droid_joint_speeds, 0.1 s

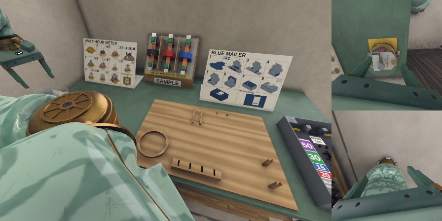R joints 28 23 -116 49 -160 26 -58, 167 -253 440, -1 0 -100, -63 -78 0, 110. L joints 97 143 -68 77 141 -143 -74, -90 712 1115, 0 2 -100, -89 -46 0, 80. Torso joints 329. Base. Head 58 44. Camera 112 69 1369, 38 61 -69, 85 -52 0

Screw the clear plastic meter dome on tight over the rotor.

[0.00, 0.00, 0.00, -0.01, 0.01, -0.01, 0.00, 0.00, -0.02, 0.02, 0.00, 0.04, 0.02, 0.01, 0.02, 0.28, 0.000, 0.000, 0.000, 0.00, 0.00, 0.00]
